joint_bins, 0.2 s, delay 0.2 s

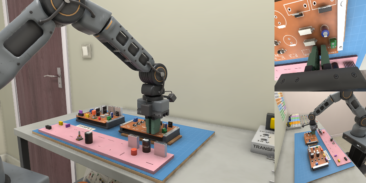R joints 27 37 91 0 52 -17, 509 -229 56, 0 0 -100, -18 -98 0, 8. Torso joints 493. Base. Camera -141 -496 306, 88 44 -17, 44 -90 -1

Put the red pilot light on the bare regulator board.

128 128 128 128 128 128 63 128 128 128 128
